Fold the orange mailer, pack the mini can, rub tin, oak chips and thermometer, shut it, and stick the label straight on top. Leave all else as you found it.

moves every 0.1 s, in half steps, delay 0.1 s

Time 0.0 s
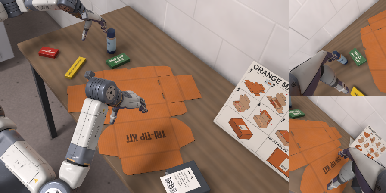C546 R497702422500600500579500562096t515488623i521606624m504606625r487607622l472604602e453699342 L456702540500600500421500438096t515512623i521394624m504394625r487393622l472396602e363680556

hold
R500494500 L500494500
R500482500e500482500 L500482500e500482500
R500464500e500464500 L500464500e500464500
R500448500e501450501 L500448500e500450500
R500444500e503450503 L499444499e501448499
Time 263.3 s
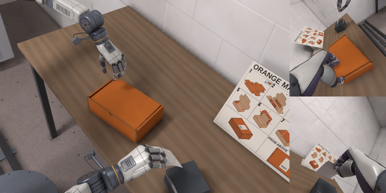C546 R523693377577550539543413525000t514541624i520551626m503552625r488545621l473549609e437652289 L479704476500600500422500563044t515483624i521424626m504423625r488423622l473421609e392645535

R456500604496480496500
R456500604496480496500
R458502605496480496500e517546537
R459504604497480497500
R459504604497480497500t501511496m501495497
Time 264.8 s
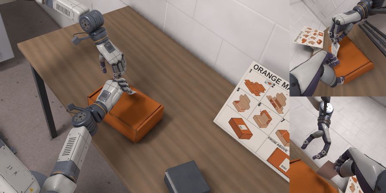C546 R493697450556550566519415549000t515541624i520551626m504552624r488545621l473549609e448684324 L479704476500600500422500563044t515483624i521424626m504423625r488423622l473421609e392644535

hold
hold
hold
R504506501506504508500e500504506
R507512504512508516500
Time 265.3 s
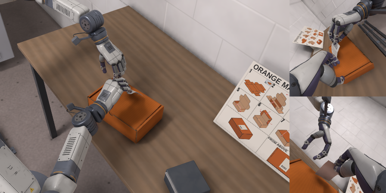C546 R493697450556550566519415549000t515541624i520551626m504552624r488545621l473549609e448684325 L479704476500600500422500563044t515483624i521424626m504423625r488423622l473421609e392644535

R507516504515510519500
R506516500513508518500
R498518493509506511500
R492520488
R487524485
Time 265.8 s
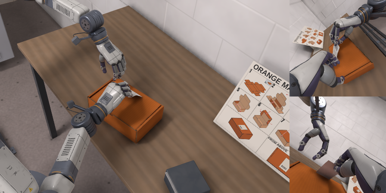C546 R494701449553551568533414539000t515541624i520551626m504552624r488545621l473549609e446687326 L479704476500600500422500563044t515483624i521424626m504423625r488423622l473421609e392645535

R488524486
R488526486
R491526489
R493524490
R494524492
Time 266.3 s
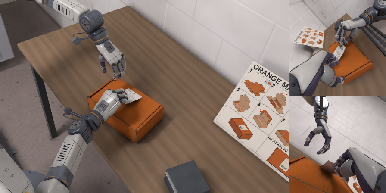C546 R491707446554551568533414539000t515541624i520551626m504552624r488545621l473549609e442689324 L479704476500600500422500563044t515483624i521424626m504423625r488423622l473421609e392645535

R494524492t501510496
R494524492
R497516494
R497506497
hold
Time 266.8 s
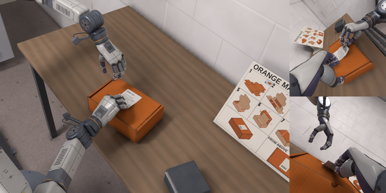C546 R490712444554551568533414539000t515540623i520551626m504552624r488545621l473549609e441689324 L479704476500600500422500563044t515483624i521424626m504423625r488423622l473421609e392645535

hold
R500500500
L512504490
L534510472
L555518455
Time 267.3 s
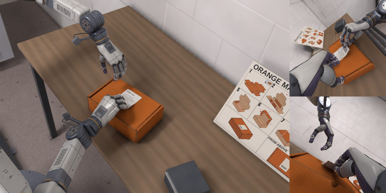C546 R489712444554551567533414539000t514540623i520551626m504552624r488545621l473549609e441689323 L480704475500600500422500563044t515483624i521424626m504424625r488423622l473421609e393645535

L563520449
L563520449
L562518451e559508448
L555520455
L545522463
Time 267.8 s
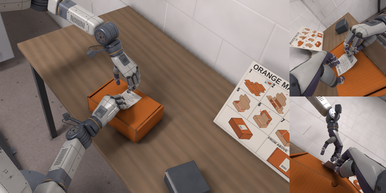C546 R489712444554551567533414539000t514540623i520551626m504552624r488545621l473549609e441689323 L495709463499600500422500563044t515483624i521424626m504423625r488423622l473421609e407648524

L531526475
L516528488
L504528498
L499526501
L500518500
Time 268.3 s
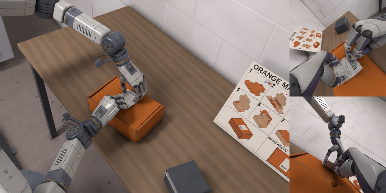C546 R489712444554551568533414539000t515540623i520551626m504552624r488545621l473549609e441690323 L500715459499600500422500563044t515483624i521424626m504423625r488423622l473421609e414652516

hold
hold
Rt501500500i500503501m500503500r500503500l499502500
Rt499500500i499503501 Lt500499500
Rt500501500m501503500l499503500
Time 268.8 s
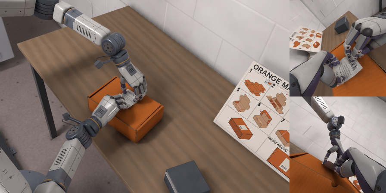C546 R489712444554551568533414539000t514540623i520552626m504553624r488546621l473549609e441690324 L500716458500600500422500563044t515483624i521425625m504424625r488423622l473421609e414652516

Rt500501500i499503501m501503500r500503500l499504501 L497510500500500500500i500498500
Rt501500500m500503500r500503500l499504501
Ri500503501m500503500l499505501 Lt499498501
Rm500503500r501503500l499504501
Ri500503501m500503500r501503500l499504501
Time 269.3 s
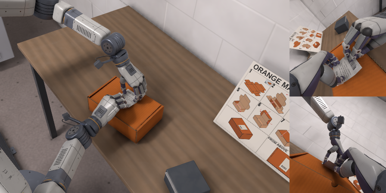C546 R489712444554551568533414539002t514540624i519556627m505558624r488551621l471555610e441690323 L500716458500600500422500563044t515483624i521424625m504424625r488423622l473421609e413653516

Ri500503501m500503500r501503500l499504501
Ri500503501m500503500r500503500l500503500 Lt500499500
Rm500503500r500503500l500503500 Li501499500
Ri500503501m500503500r500503500l500503500
Rm500503500r500503500l500504500
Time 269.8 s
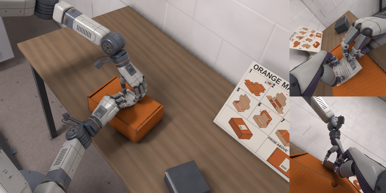C546 R489712444554551568533414539006t515540624i519559628m505562624r489555621l471561611e441690323 L500716458500600500422500563044t515482625i521424625m504424625r488423622l473421609e413652516

Rm500504500r500503500l500504500
Ri500503500m499504500r500503500l500504500 Lt500499499
R503502500i500503500m499504500r500503500l500505500
Rt500501500m500505501r500503500l500505500
Ri500503500m500505501r499503500l500505500 Li500499501
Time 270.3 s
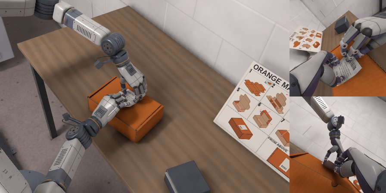C546 R489712444554551568533414539011t515539624i519563628m504568624r489560621l471567611e441690323 L500716458500600500422500563044t515482624i521424625m504424625r488423622l473421609e413653516

Ri501503500m500505501r499503500l500505500
Rm500504500r500504500l501505500
Ri500503500m500504500r500504500 L499510501
R501500501i500503500m500504500r500504500l501504499
R498500496i500503500m500504500r500505501l501503499
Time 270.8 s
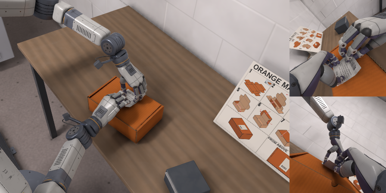C546 R490712444554551568533414539016t515540624i520567628m504575625r489565621l472574611e441689323 L500716458501600499422501563043t515482624i521424626m504424625r488423622l473421609e413653516

R492502488i500503500m500503500r500505501l501503499
R485504481i500504500r500505501l501505499 Lt499500500
R482504478i500504500r499504500l500505499
R483502474i500504500r499504500l500505499 Lt499501501i499499500
R486500468i500505500r500504500
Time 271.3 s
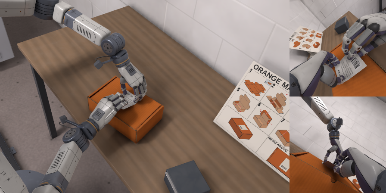C546 R487712441554551567533414539021t515539624i520573628m504578625r488572622l473581609e439689321 L500716458501600499422501563043t515482624i521423626m504424625r488423622l473421609e413653516

R490494458r500504500 Lt499501501i499500500
R500486443r500504500
R518478433i501503499m500501500r500504500 Lt498502500
R538470426m500502500r500504500e513436441 Lt498503500i501501499
R555462423i501503500r500504500
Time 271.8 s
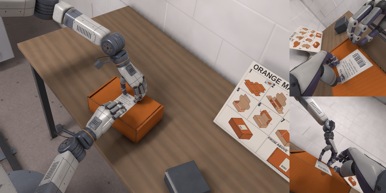C546 R487709428554551567533414539023t515541624i520578628m504579625r488578622l473583609e438683311 L500716458500600500422500563043t516481625i520423626m504424625r488423622l473421609e414653516

R562458421i500503499
R551466436i500503499 Lt497503500
R528482466i500503499
R508496491i500502499
R501502501i500500499 Lm500500501
